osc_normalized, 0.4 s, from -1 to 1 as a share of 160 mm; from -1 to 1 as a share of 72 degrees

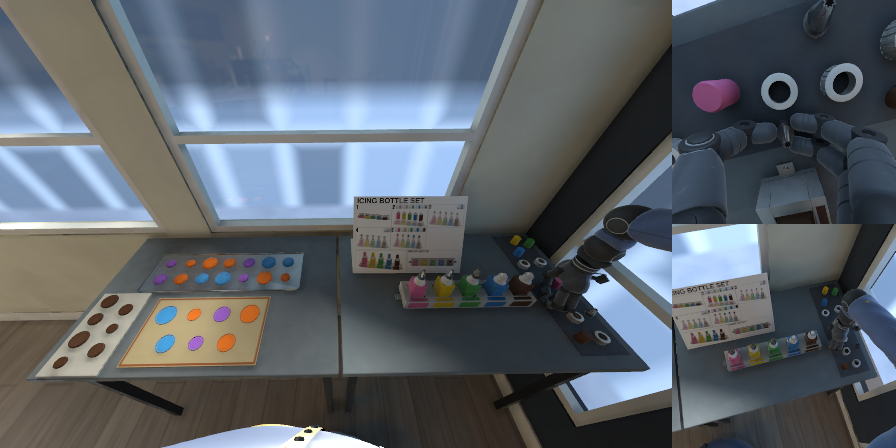R 718 -619 795, -1 -1 -100, -100 10 0, 13, tips 0 -19 158, 15 16 160, -15 17 160. Base. Camera 137 11 1526, 73 17 -66, 23 -97 -1

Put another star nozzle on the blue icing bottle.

[0.002, 0.002, 0.065, 0.000, 0.000, 0.000, 0.85, 0.000, 0.000, -0.005, 0.000, 0.001, -0.002, 0.000, 0.012, 0.001, 0.000, 0.000, 0.000]
